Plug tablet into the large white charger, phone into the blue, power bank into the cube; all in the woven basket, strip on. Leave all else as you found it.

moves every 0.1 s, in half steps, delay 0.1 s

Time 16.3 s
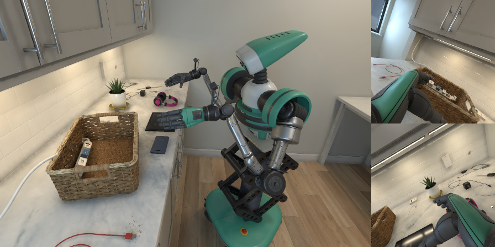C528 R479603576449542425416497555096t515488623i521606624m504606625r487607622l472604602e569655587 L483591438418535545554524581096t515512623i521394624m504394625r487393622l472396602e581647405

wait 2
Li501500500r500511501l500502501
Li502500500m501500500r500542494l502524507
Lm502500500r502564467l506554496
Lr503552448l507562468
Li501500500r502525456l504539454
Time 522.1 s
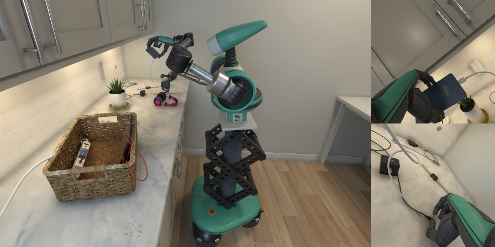C528 R457645660497600504436495577006t518532606i518562608m506543574r490540566l479539559e556625647 L451550575432573505572569492065t515495624i524415625m506415625r490457556l478458551e491545486

R500514500t500499500 Lt503473497i500513499m499512498
R500508500
hold
hold
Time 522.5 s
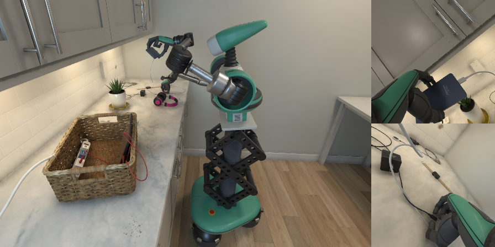C528 R457648660496600504436495577008t517531606i518564608m506543574r490540566l479539560e557626646 L451550575432573505572569492065t515495624i524415625m506415625r490457556l478458551e491545486

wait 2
R500500500t500504500i500495500
R500502500 Lt501473497
Ri500495500
Rt500503500i501495500
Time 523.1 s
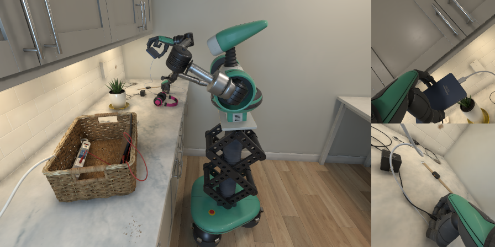C528 R457649660496600504436495577002t517534606i518559608m506543574r490540566l479539560e557626646 L451550575431573505572569492065t515495624i524415625m506415625r490457556l478458551e491545486

Ri501495500
Ri501495500
Rt500498500i500499499
Rt500501499i500497498m500500499r500500499l500500499
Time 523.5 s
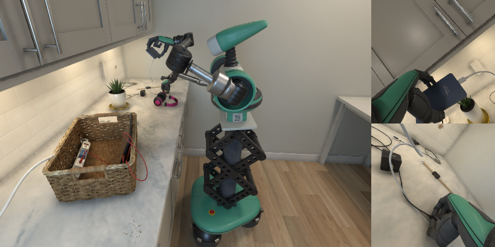C528 R457649660496600504436495577000t517535606i519555608m506543574r490540566l479539560e557626646 L451550575432573505572569492065t515495624i524415625m506415625r490457556l478458551e491545486

Rt501504498i501495497m500500497r500500497l500500497
Rt501506498i501493497l501500497
Ri501494497m500500497r500500497
Rm500500497r500500497l501501497
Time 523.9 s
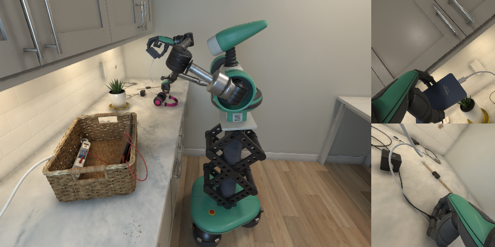C528 R457649660496600504436495577000t518535606i519554608m506543571r490540563l479539557e557626646 L451550575432573505572569492065t515495624i524415625m506415625r490457556l478458551e491545486

Rt500506498i501494497m500500497 Lt500473497
Rm500500497r500500497
Rm500500497r500500497l500500498
hold
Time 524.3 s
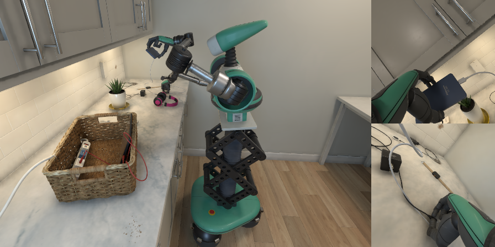C528 R457649660496600504436495577000t517535606i519554608m507543568r490540560l479540555e557626646 L451550575432573505572569492065t514495624i524415625m506415625r490457556l478458551e491545486

Rt501506497m500500497r500501497l500500498
hold
R501490497
R501466488500504500500m500501498r500501499l500501499
R503456472500512500500
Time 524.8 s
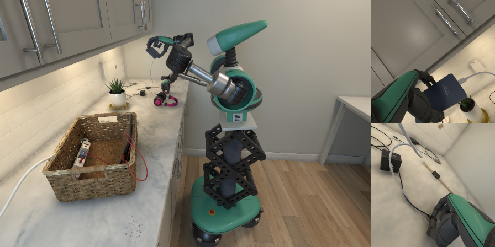C528 R458647659497600504436495577000t518535606i519554608m507543565r490541557l479540552e556625646 L451550575432573505572569492065t514495624i524415625m506415625r490457556l478458551e491545486

R506472451500522500500
R506492438500526500500m500501499r499501499l500501499
R505502436500528500500
R505508449499522498500
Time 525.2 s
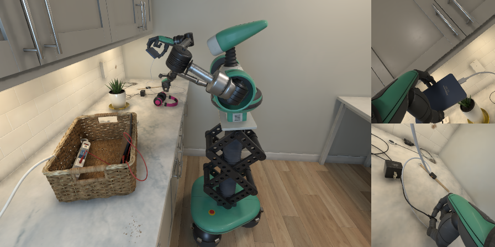C528 R458642651497600505447494585000t518535606i519554608m507545563r490542557l478541552e551627645 L451550575432573505572569492065t514495624i524415625m506415625r490457556l478458551e491545486

R503518472499512498500 Lt502473497i499513499m500512498
R502524490e504504498
R502528499
R500522500
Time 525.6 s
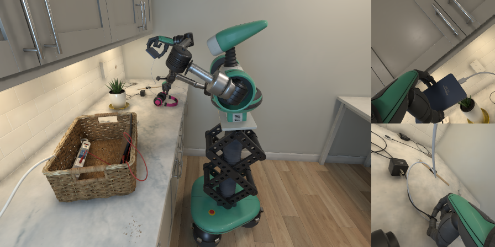C528 R459646643498600505456495590000t518535606i519554608m507545563r490542556l478542551e548630642 L451550575432573505572569492065t514495624i524415625m506415625r490457556l478458551e491545486

R500510500
hold
hold
Lt503473498
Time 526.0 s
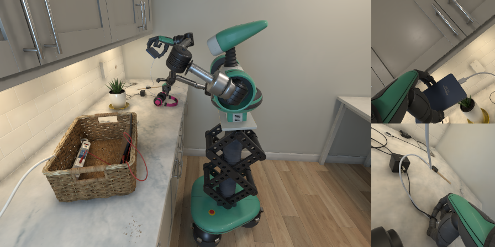C528 R459648643498600505456495590000t517535606i519554608m507545563r490542556l478542551e549630641 L451550575431573505572569492065t514495624i524415625m506415625r490457556l478458551e491545486

hold
hold
hold
hold
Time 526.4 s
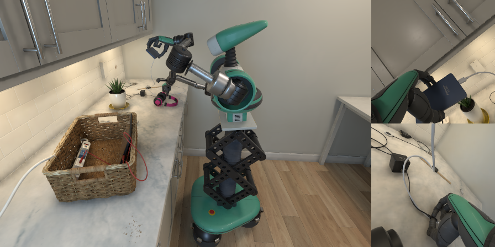C528 R459648643498600505456495590000t517535606i519554608m507545563r490542556l478542551e549630641 L451550575432573505572569492065t515495624i524415625m506415625r490457556l478458551e491545486

hold
hold
hold
hold
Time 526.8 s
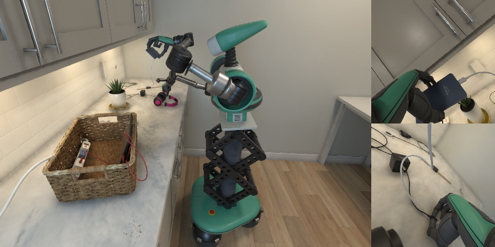C528 R459648643498600505456495590000t518535606i519554608m507545563r490542556l478542551e549630641 L451550575432573505572569492065t515495624i524415625m506415625r490457556l478458551e491545486

hold
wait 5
R505492496500496500500
R510486489500492500500
R517490483500486500500
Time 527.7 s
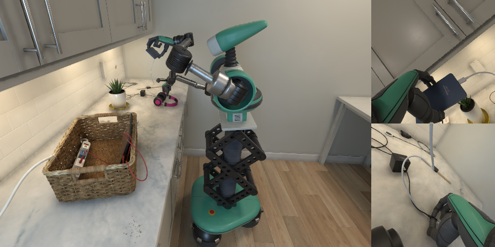C528 R459648643498600505455495589000t518535606i519554608m507545563r490542556l478542551e549630642 L451550575432573505572569492065t515495624i524415625m506415625r490457556l478458551e491545486

R519496480500482500500
R518502483500486500500
R512506488500490500500
R506510493
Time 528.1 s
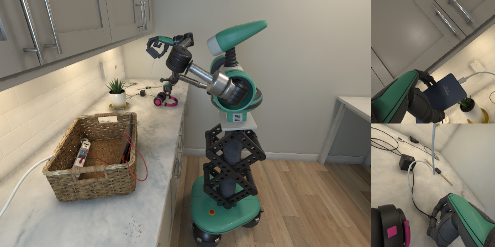C528 R463647639497600504446495584000t518535606i519554608m507545563r490542556l478542551e554629643 L451550575432573505572569492065t515495624i524415625m506415625r490457556l478458551e491545486

R501512497
hold
hold
hold
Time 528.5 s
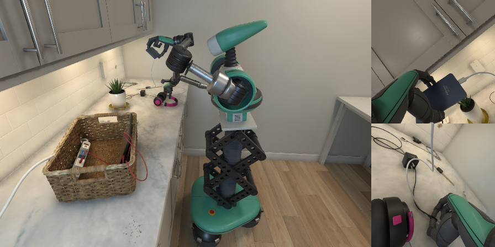C528 R464649639497600504444495583000t518536605i519554608m507545563r490542556l478542551e555630643 L451550575431573505572569492065t515495624i524415625m506415625r490457556l478458551e491545486

hold
hold
hold
hold
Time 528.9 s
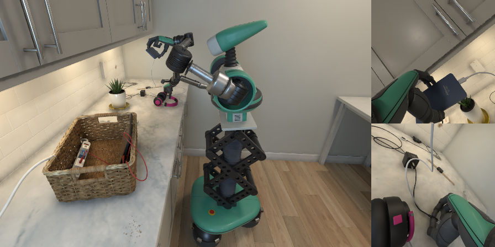C528 R464649639497600504444495583000t518536605i519554608m507545563r490542556l478542551e555630643 L451550575432573505572569492065t515495624i524415625m506415625r490457556l478458551e491545486

hold
hold
hold
hold
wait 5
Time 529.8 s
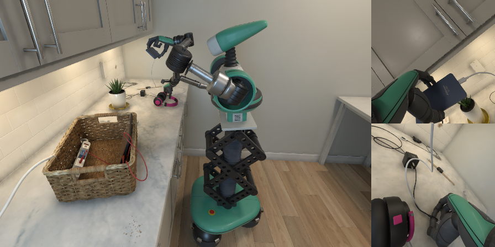C528 R464649639497600504444495583000t518536605i519554608m507545563r490542556l478542551e555630643 L451550575432573505572569492065t515495624i524415625m506415625r490457556l478458551e491545486

hold
hold
hold
hold
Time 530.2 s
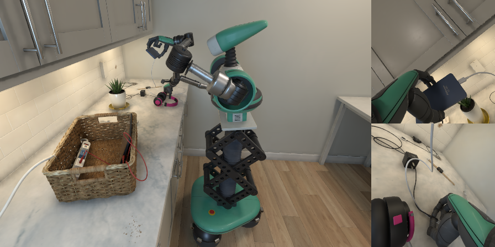C528 R464649639497600504444495583000t518536605i519554608m507545563r490542556l478542551e555630643 L451550575432573505572569492065t515495624i524415625m506415625r490457556l478458551e491545486

hold
hold
hold
hold
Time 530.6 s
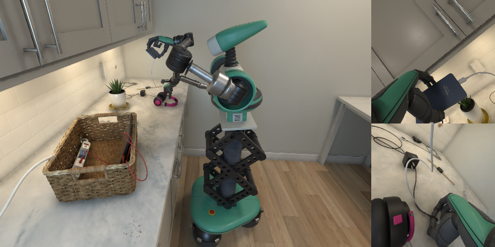C528 R464649639497600504444495583000t518536605i519554608m507545563r490542556l478542551e555630643 L451550575432573505572569492065t515495624i524415625m506415625r490457556l478458551e491545486

R497496512500498500500
R493492523500496500500
R492492530500494500500
R491496533501492502500
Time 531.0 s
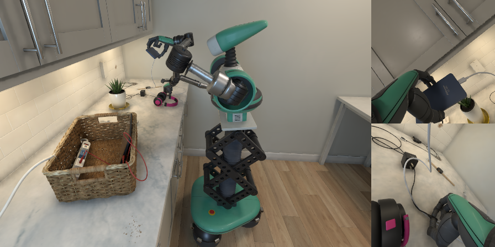C528 R463648642497600504443495582000t518536605i519554608m507545563r490542556l478542551e556629644 L451550575432573505572569492065t515495624i524415625m506415625r490457556l478458551e491545486

R492498535501492502500
R493500532500494500500
R496504520
R497506508e504494505 Lt501472497i498513499m500511499
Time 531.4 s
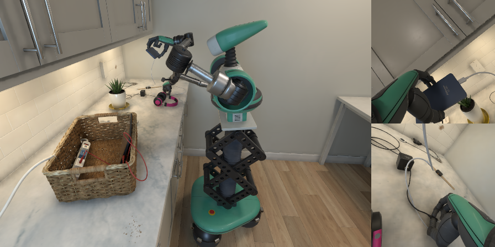C528 R461648649497600504439495579000t518536605i519554608m507545563r490542556l478542551e557627645 L451550575431573505572569492065t515495624i524415625m506415625r490457556l478458551e491545486

hold
hold
hold
hold
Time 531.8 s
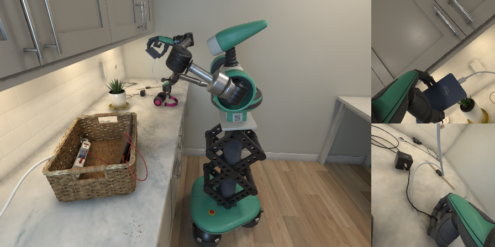C528 R461649649497600504439495579000t518536605i519554608m507545563r490542556l478542551e557626646 L451550575432573505572569492065t515495624i524415625m506414625r490457556l478458551e491545486

hold
hold
Rr500501500
Rt500503499i500498498m500499503r500499502l500499501
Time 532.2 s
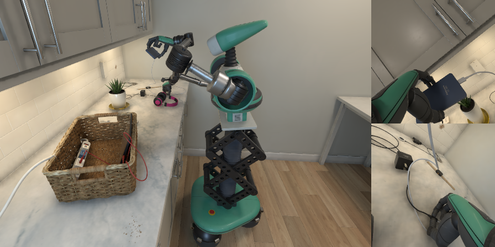C528 R461649649497600504439495579000t518536605i519554608m507545563r490542556l478542551e557627646 L451550575432573505572569492065t515495624i523415625m506414625r490457556l478458551e491545486

Rt500498500i499504499m500499506r500498507l501498505
Rt500495502i499508500m500499510r500498508l501497506
R500500500t500494502i499508500r500499507l501498506
Rr500500504
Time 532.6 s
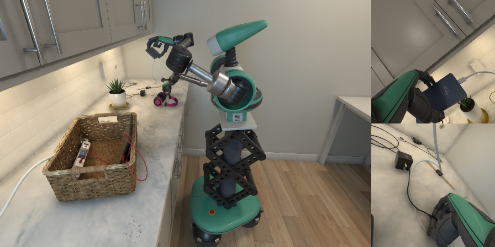C528 R461649649497600504439495579001t517535605i518558607m507544568r490541562l479540555e557627646 L451550575432573505572569492065t515495624i523415625m506414625r490457556l478458551e491545486

Rt500496501i500502500m500500502
Rm500500502l500500502
Rl500500501
hold
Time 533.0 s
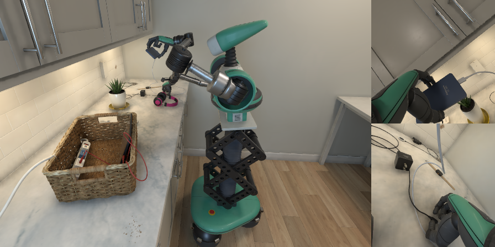C528 R461649649497600504439495579008t517531606i518563608m507544574r490541566l479539559e557627646 L451550575432573505572569492065t515495624i523415625m506414625r490457556l478458551e491545486

hold
Rt500501501i500497500
Rt500504500i500495500
hold
